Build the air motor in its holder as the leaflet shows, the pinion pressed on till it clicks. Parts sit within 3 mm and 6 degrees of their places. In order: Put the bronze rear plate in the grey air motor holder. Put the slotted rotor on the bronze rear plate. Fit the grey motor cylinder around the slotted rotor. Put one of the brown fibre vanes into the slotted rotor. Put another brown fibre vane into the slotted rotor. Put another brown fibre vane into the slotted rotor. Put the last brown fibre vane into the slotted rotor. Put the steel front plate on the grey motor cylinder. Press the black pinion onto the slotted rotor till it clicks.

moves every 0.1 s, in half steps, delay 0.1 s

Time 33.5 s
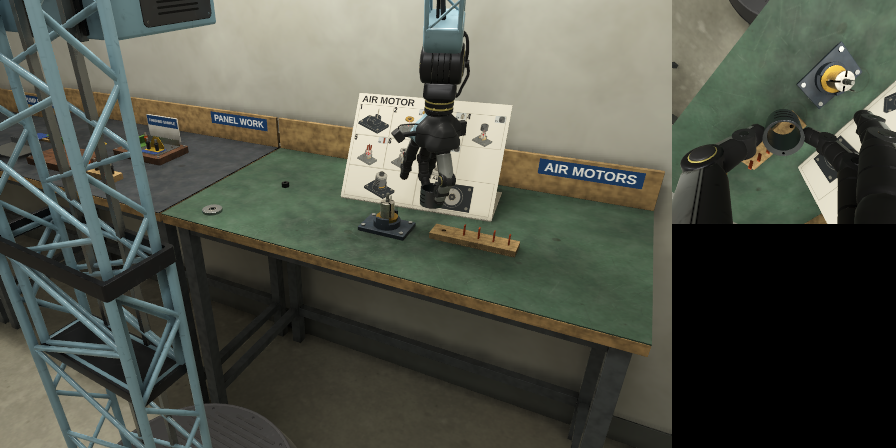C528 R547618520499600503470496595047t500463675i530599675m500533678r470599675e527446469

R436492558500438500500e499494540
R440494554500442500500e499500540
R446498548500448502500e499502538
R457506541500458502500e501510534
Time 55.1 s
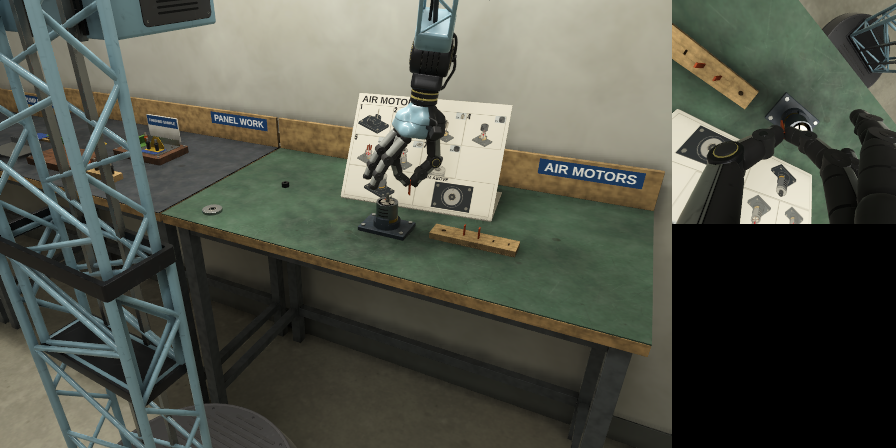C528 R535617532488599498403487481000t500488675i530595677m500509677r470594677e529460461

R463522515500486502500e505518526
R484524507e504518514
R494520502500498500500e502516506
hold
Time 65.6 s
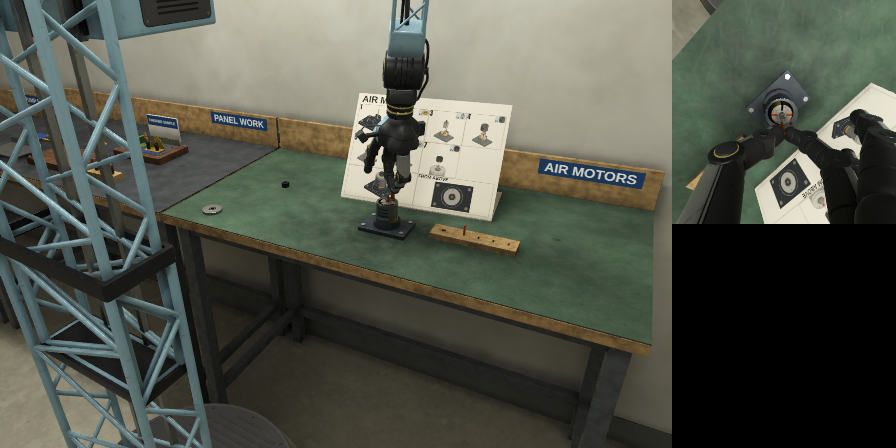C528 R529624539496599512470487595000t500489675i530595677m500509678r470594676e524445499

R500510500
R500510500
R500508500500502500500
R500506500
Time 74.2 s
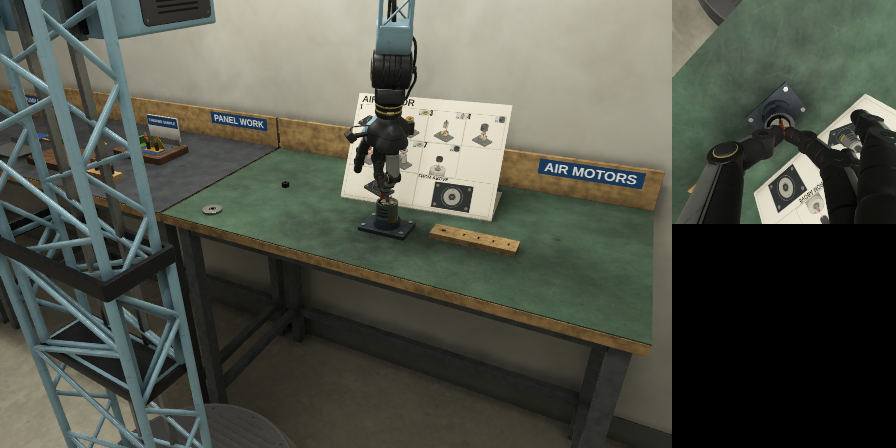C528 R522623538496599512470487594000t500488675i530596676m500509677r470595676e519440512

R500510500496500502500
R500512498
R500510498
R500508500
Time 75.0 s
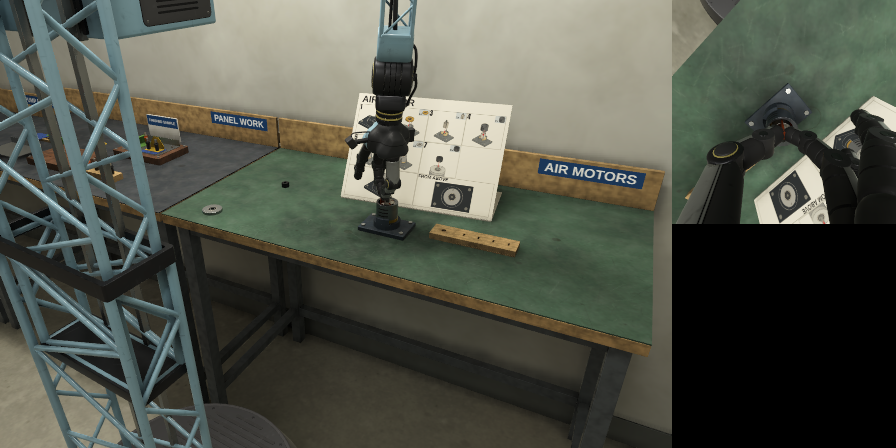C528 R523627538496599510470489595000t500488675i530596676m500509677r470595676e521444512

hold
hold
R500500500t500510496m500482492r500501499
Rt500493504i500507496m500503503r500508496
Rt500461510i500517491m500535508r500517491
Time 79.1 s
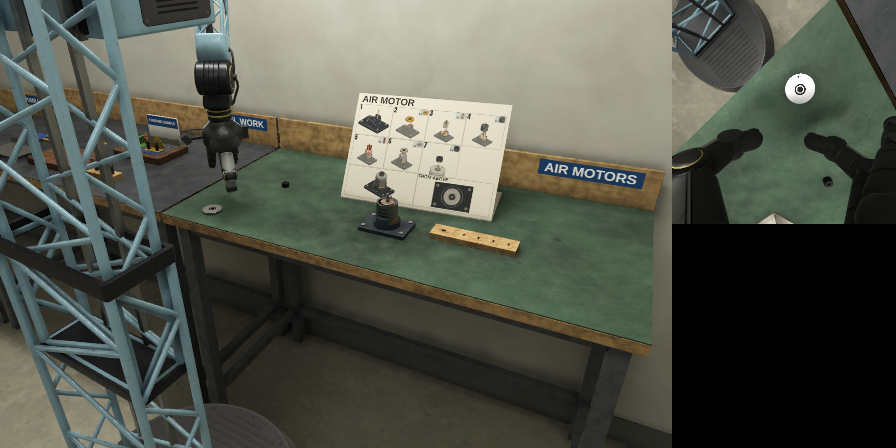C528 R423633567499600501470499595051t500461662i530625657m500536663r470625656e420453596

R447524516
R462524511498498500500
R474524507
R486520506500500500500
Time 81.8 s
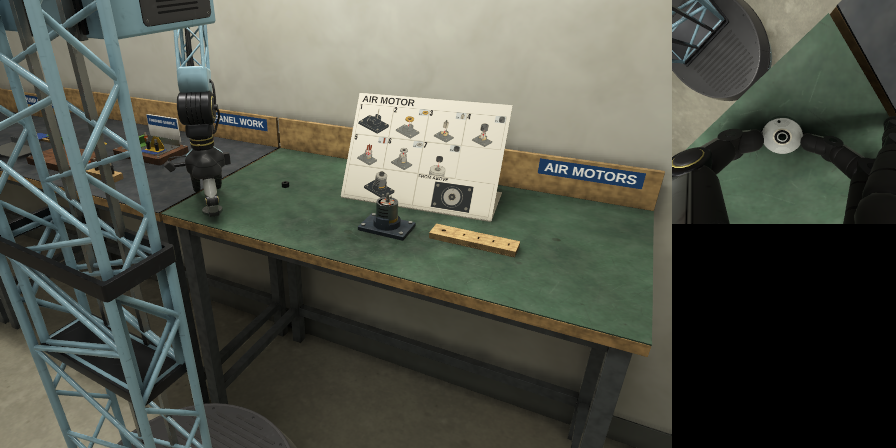C528 R409653570500600499470500595044t500463659i530624657m500531660r470624657e407471599

Rt500522490i500492506m500469482r500492506
Rt500522489i500492506m500468482r500492506
Rt500522488i500492506r500492506
Ri500492505r500492505
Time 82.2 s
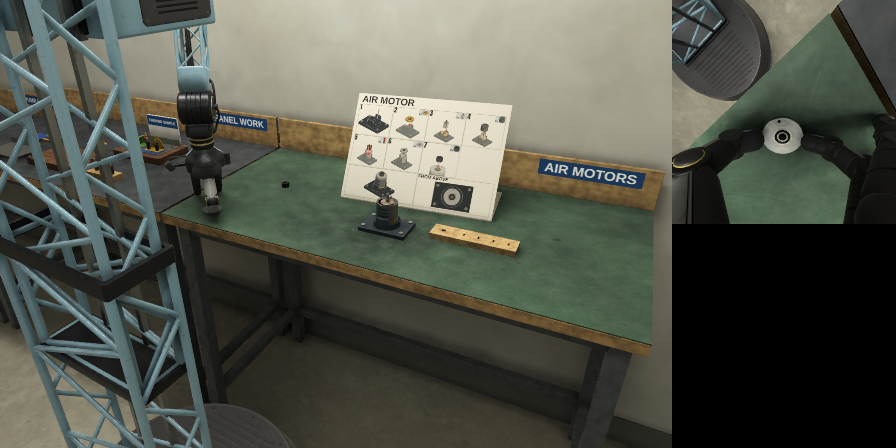C528 R409652570500600499470501595044t500464660i530614665m500531660r470615665e407471599

Ri500492505r500492505
Ri500492505r500492505
Ri500492505r500492505
R504494498500504500500i500492505r500492505
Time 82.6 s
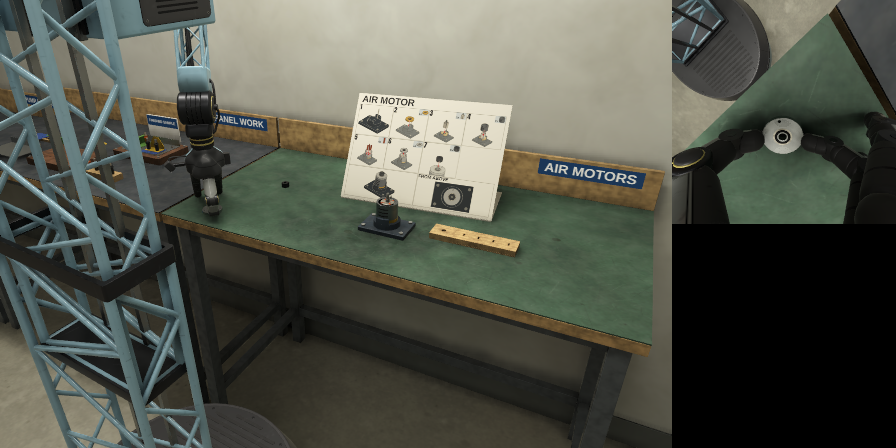C528 R408652570500600500470500595044t500464660i530608669m500531660r470608669e407471599

R510480494500510500500i500492505r500492505
R528466491498522500500i500492504r500491504
R554458486498540500500
R577456480500552500500i500496502r500496502e603458485
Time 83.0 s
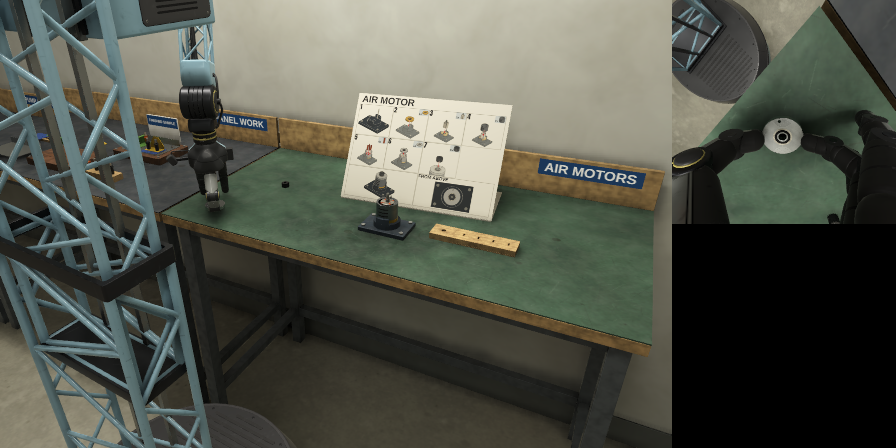C528 R413647569500600500482500598044t500464660i530599675m500531660r470598675e412468599

R589460475500558500500i500496501r500498501e619460478
R593464475500558500500e635466466
R595466475500560502500e639464457
R595470473500560502500e634468448
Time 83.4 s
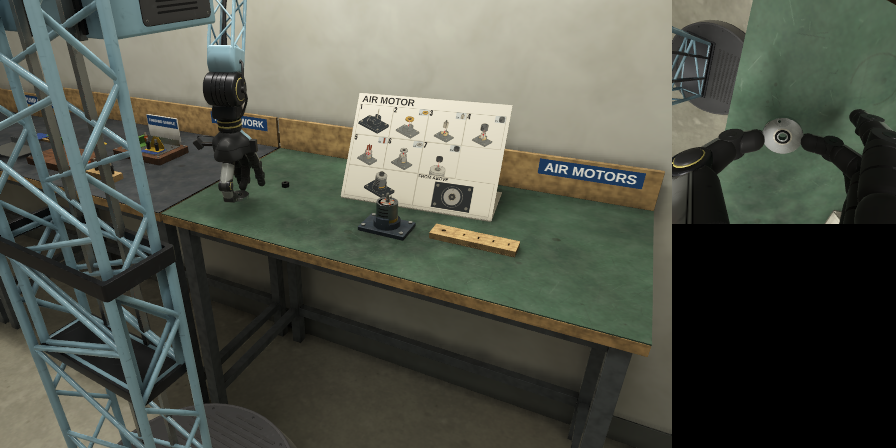C528 R432639564500600500525500597044t500464660i530594676m500531660r470595676e437459594

R595472473500558500500e630468440
R593472473498558500500e624468432
R595472473500560502500e616466426
R599474473500562502500e609468420
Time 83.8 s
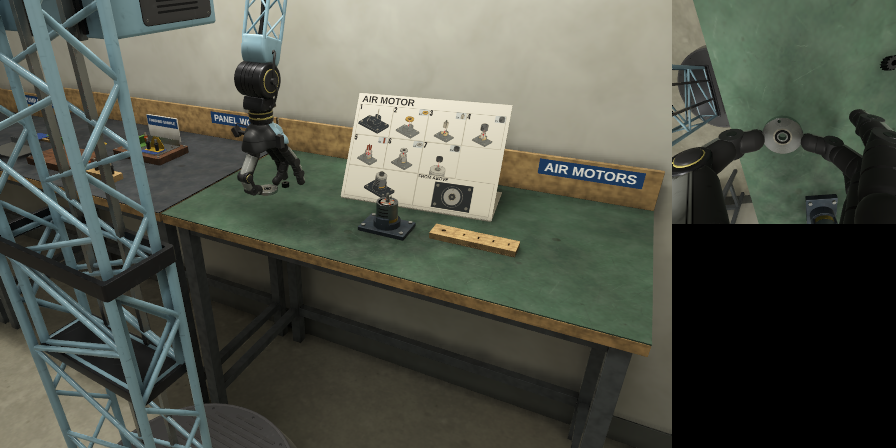C528 R452633558500600500565500576044t500464660i530594676m500531660r470595676e465452581

R603476471500564500500e603470413
R605476471500564500500
R605476471500564500500
R605478471500564500500
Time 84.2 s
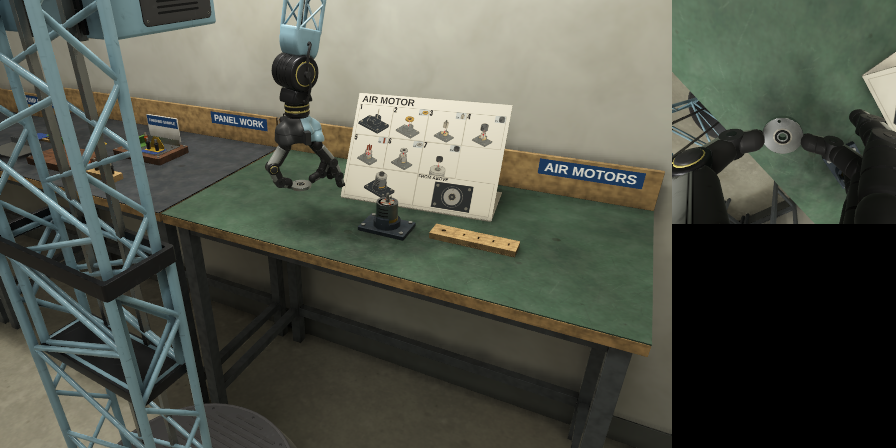C528 R475628552499600500593501536044t500464660i530594676m500531660r470595676e488445563

R605480469500564500500
R605480469500566500500
R605482471502566500500
R605486471502564498500
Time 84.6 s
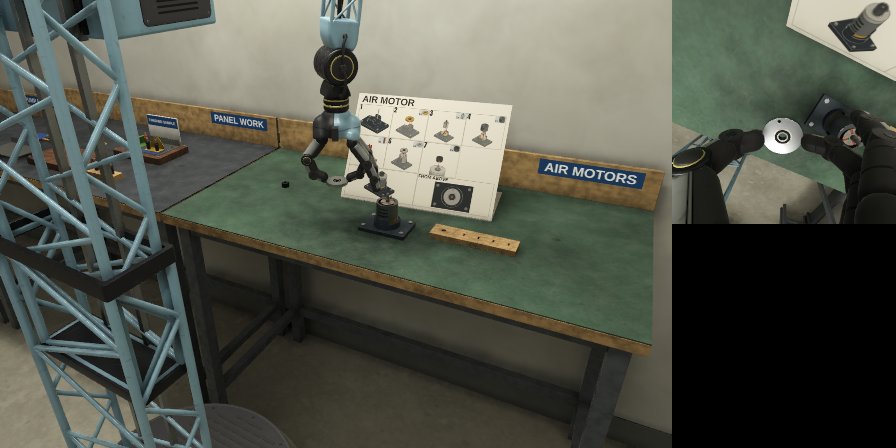C528 R497624546499600500599501487044t500464660i530594676m500531660r470595676e502439545

R601490471500560498500
R591494475500556500500t500522487m500468483
R577500480500546500500
R563506484500536498500
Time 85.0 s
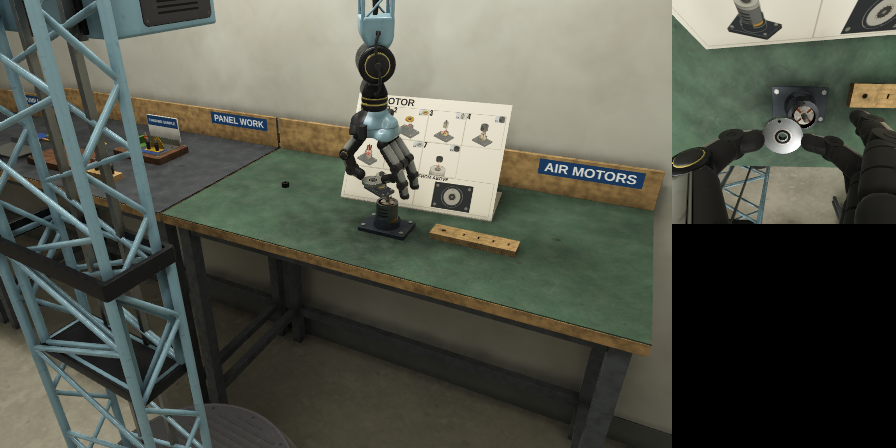C528 R519622540499600501583501445044t500464659i530594676m500531661r470595676e509438533

R538514489500524498500
R518520495500512498500
R504514498
R500504500
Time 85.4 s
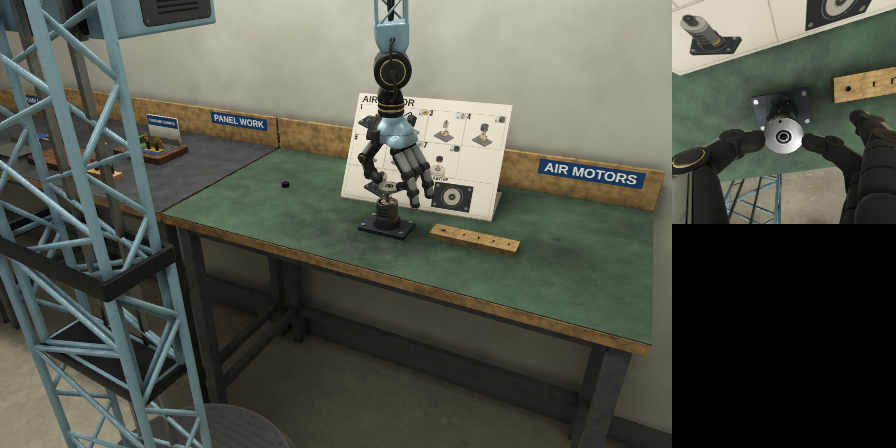C528 R526626538500600501574501433044t500465659i530594676m500532661r470595676e511441531

hold
hold
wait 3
R498500500
R498504502498500500500
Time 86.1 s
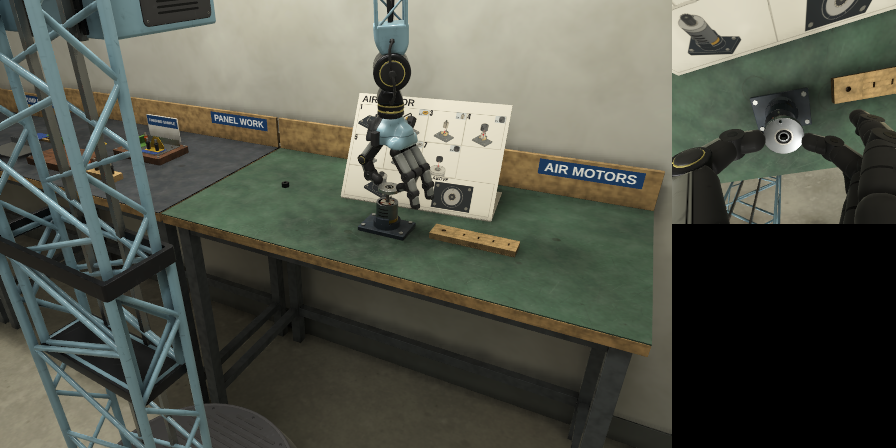C528 R526626539500600501574501433044t500465659i530594676m500532662r470595676e511442531

R496506502496500498500
R496506504
R496506502496500498500m500466481
R498506500
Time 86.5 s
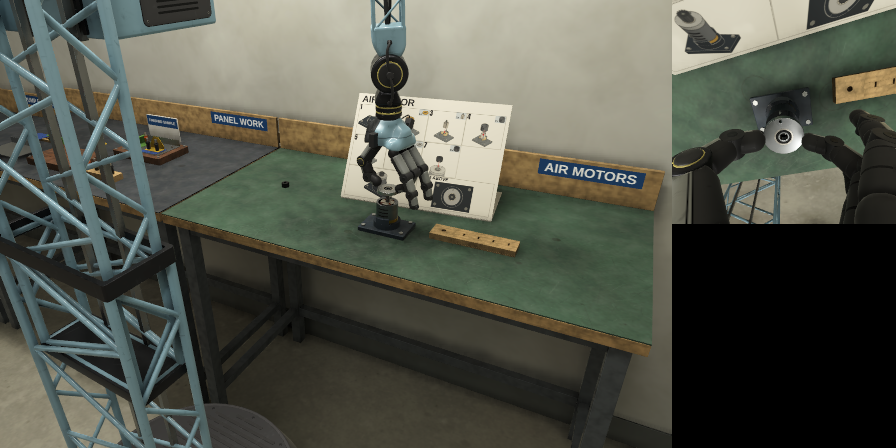C528 R525627539501600499574499433044t500465659i530594676m500532662r470595676e510443534

R498508502
R500508500
R500508498
R500510498
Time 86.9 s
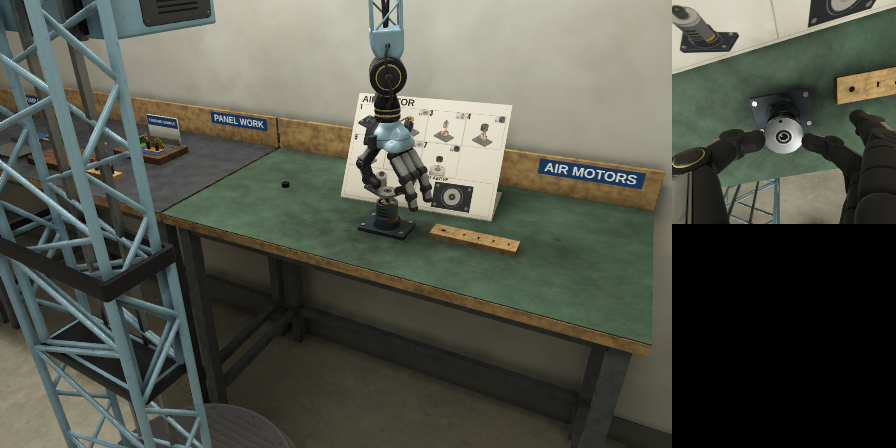C528 R525629539502600498574498433044t500465659i530594676m500532661r470595676e509445537

R498510500
R500508500
R500508500
R500508500
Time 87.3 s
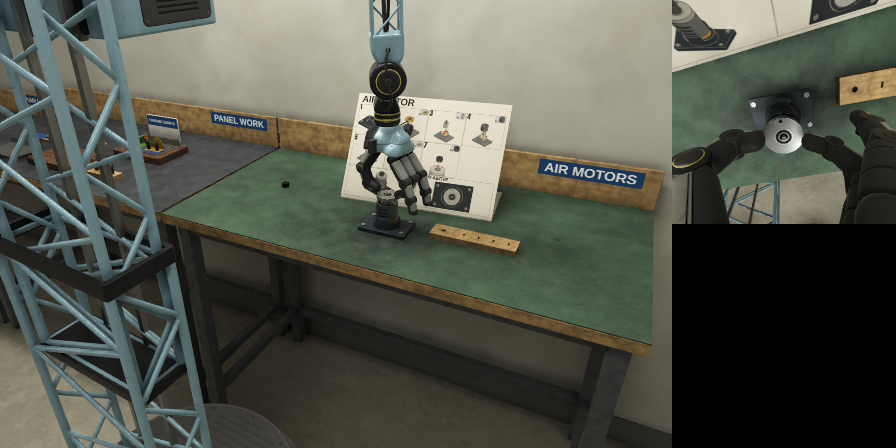C528 R525631539501600498574498433044t500465659i530594676m500532661r470595676e510447537

R500508500
R500508500
R500508500
hold
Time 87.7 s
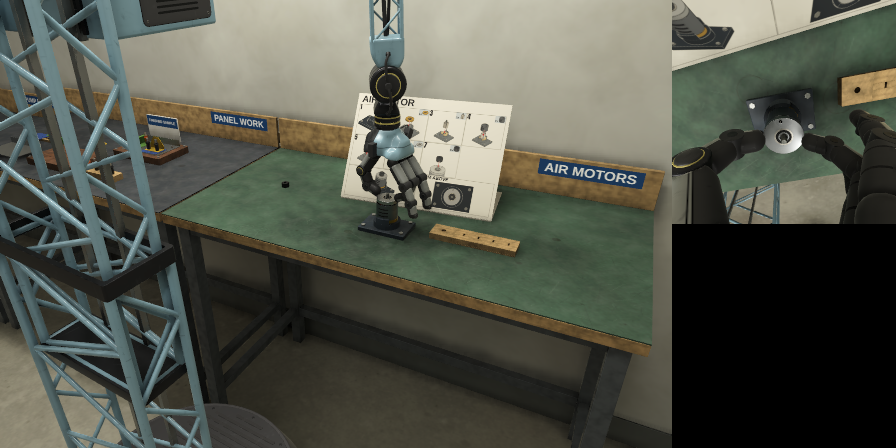C528 R525633539501600498574498433044t500465659i530594676m500532661r470595676e511449537

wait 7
Rt500511495m500481492
R500502500t500501500m500499500
Rt500499501m500501500
R500500500t500499502
R500498500t500499503m500502500
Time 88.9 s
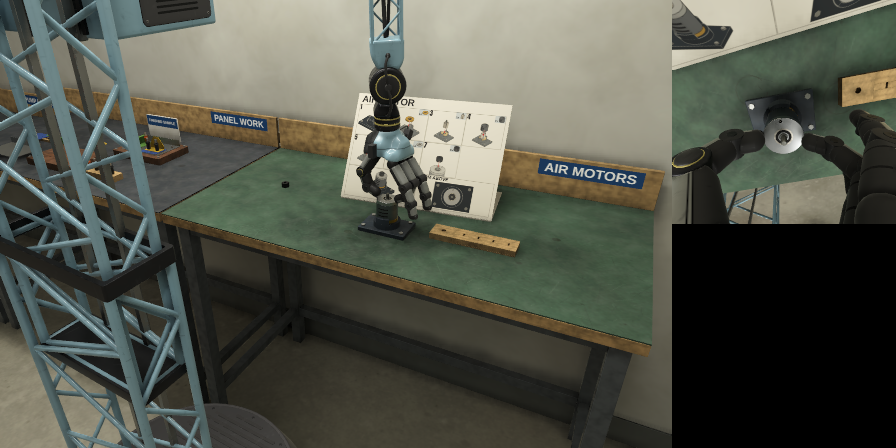C528 R525634539502600498574497433045t500464659i530594676m500532661r470595676e511450537

R500494500t500498504i500502499m500502500r500502499
R500480500i500504498m500503500r500504498
R498468502t500497502i500512494m500504502r500512494
R488464512t500498500i500515492r500519489
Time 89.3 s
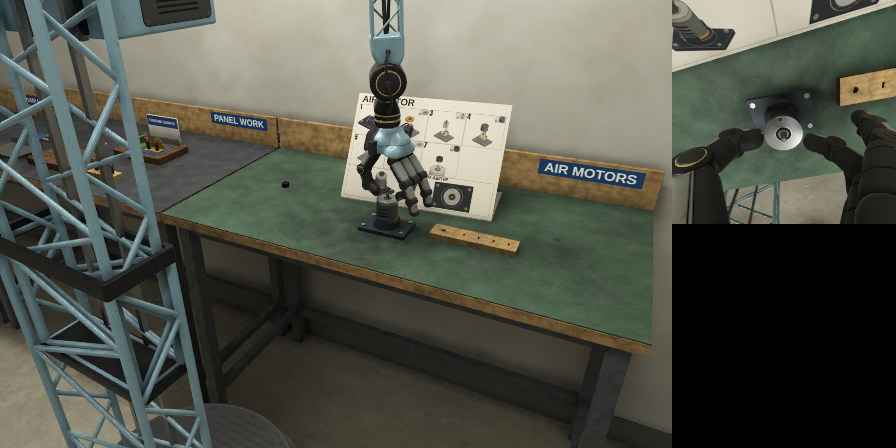C528 R525631539502600498574498433050t500462663i530597675m500535661r470597675e510448537

R473468527t500500498i500519489r500519488
R452478548m500500501r500515489
R438488564i500511492r500511492
R430496572502500500500t500500499i500509493m500499500
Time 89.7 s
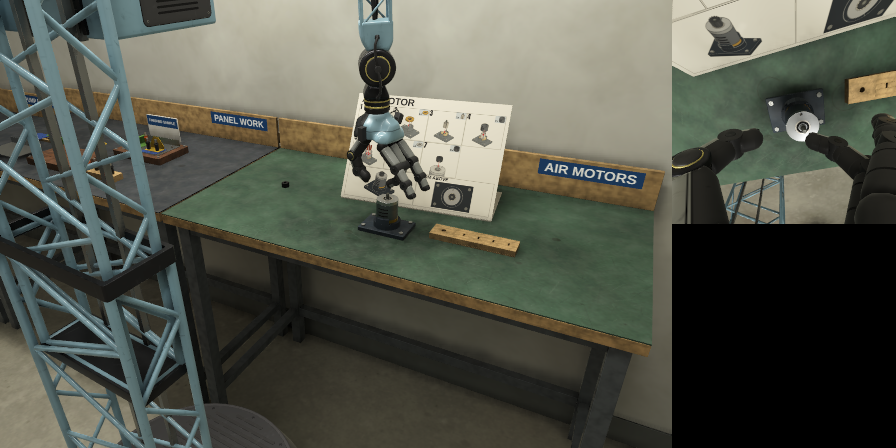C528 R518625547502600498574498433052t500462662i530616664m500537664r470619662e505441542

R425500576r500504497
R423504576500500502500
R423508578i500501499
R423510578
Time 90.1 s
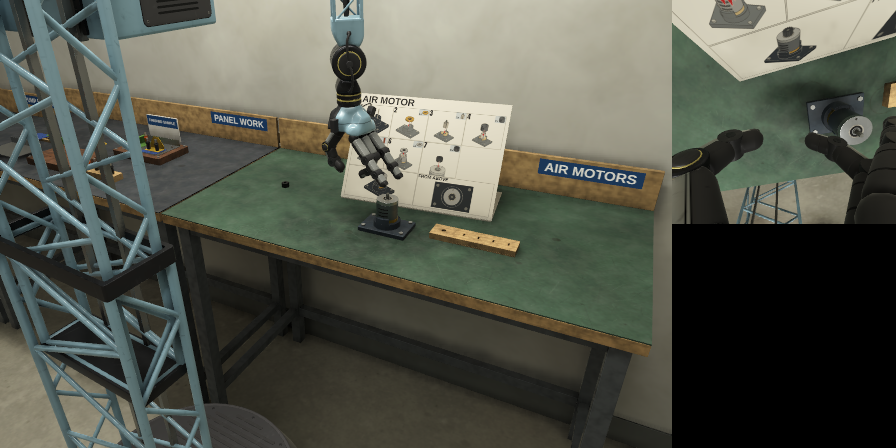C528 R502625563501600499574498433052t500462661i530624657m500537664r470625657e494441555

R425512576
R428514574502500500500
R425516576
R425516576
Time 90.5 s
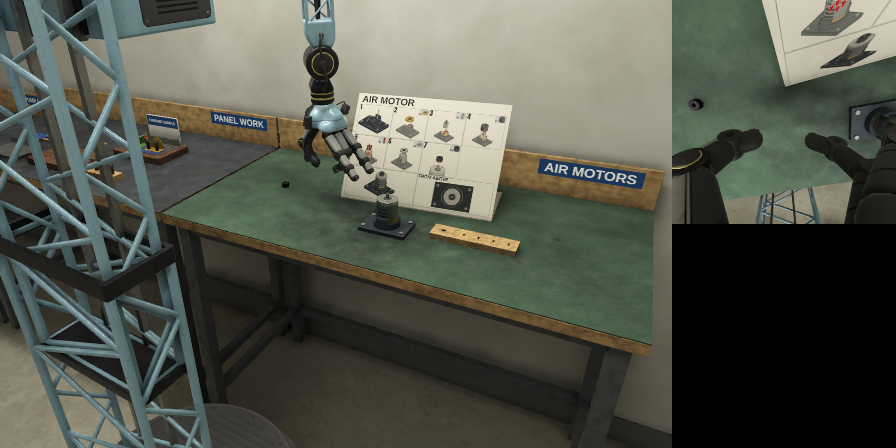C528 R485628579501600499574499433052t500461661i530624657m500537663r470624657e478443570

R425518576502500502500
R428522574
R432524572
R436528566
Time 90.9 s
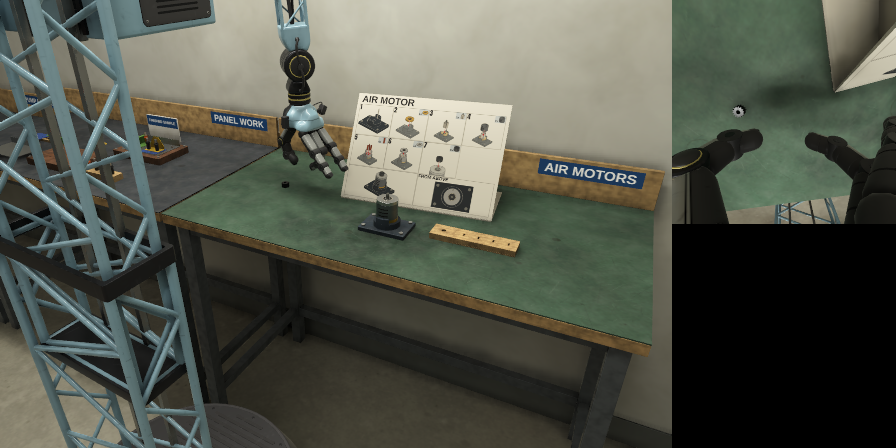C528 R469632595500600500574500433052t500461661i530624657m500537663r470624657e460448583

R440528558
R452528546
R467530535
R481528519
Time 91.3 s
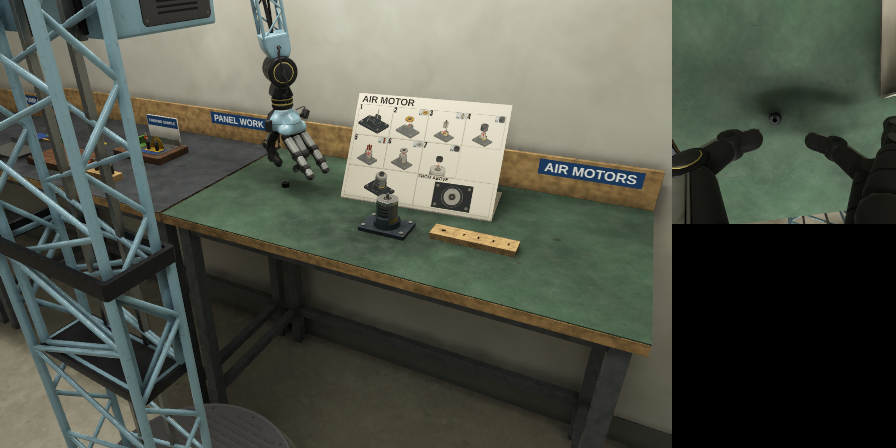C528 R457639607500600499574500433052t500461661i530624657m500537663r470624657e442455592

R492522508
R500512502
R500504498
hold
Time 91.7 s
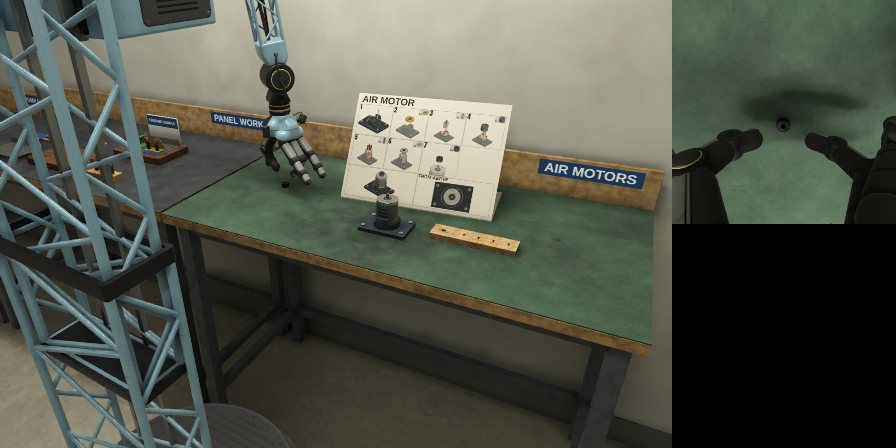C528 R456643609500600500574500433052t500461661i530624657m500537663r470624657e439460594

hold
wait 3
R502500500
hold
hold
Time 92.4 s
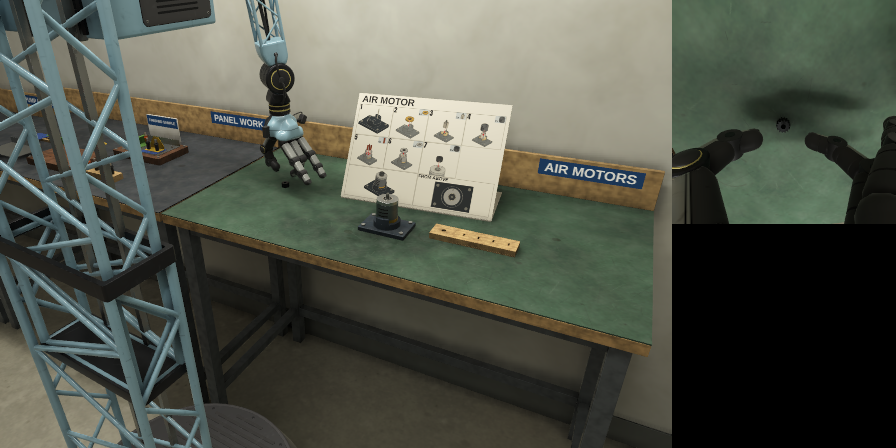C528 R456643609500600500574500433052t500461661i530624657m500537663r470624657e439460593

hold
R498516496t500503497m500497497
R496534496t500507497m500493497
R498540498t500510497m500491497
R500536500t500500501m500498499
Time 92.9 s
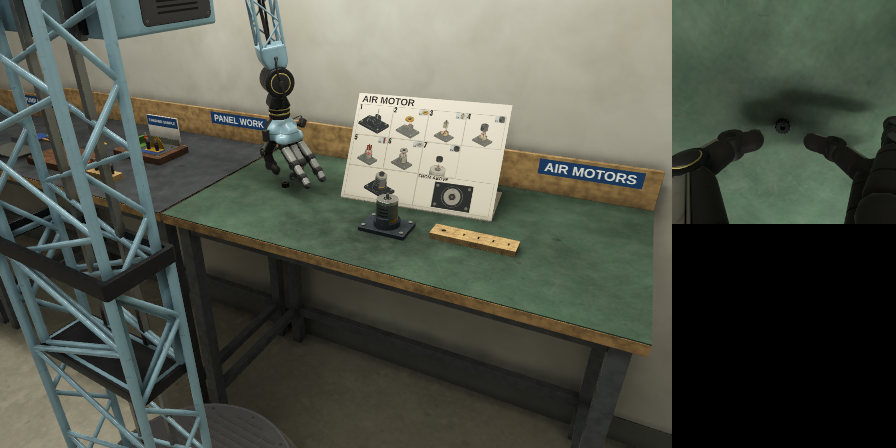C528 R455646608500600500574500433047t500464659i530624657m500534661r470624657e440464594

R500528498t500507496i500495504m500488494r500497502
R500520498502500500500t500496500i500501500m500497500r500500499
Rt500501500m500498501r500501499
R500502500t500502501
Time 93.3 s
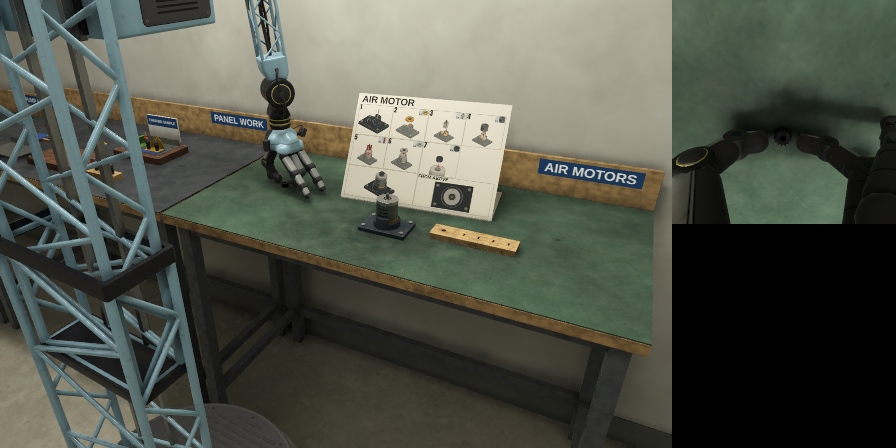C528 R455653608500600500574500433031t500469657i530622659m500524658r470622659e442470594

Rt500507498i500499501m500492497r500499501
Rt500513495i500493506m500481491r500493506
Rt500502500i500501500m500500501r500501500
Rt500502502m500503504
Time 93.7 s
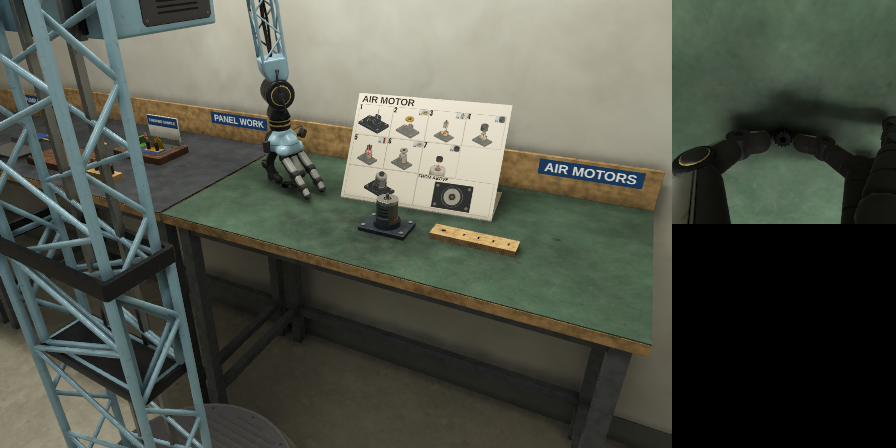C528 R455653608500600500574500433020t500474656i530622659m500518656r470622659e443470593

Rt500502500i500501499m500496500r500501499
Rt500503499i500496504r500496504
Rt500505498i500493506m500491497r500494505
Rt500506498i500493505m500492498r500493506
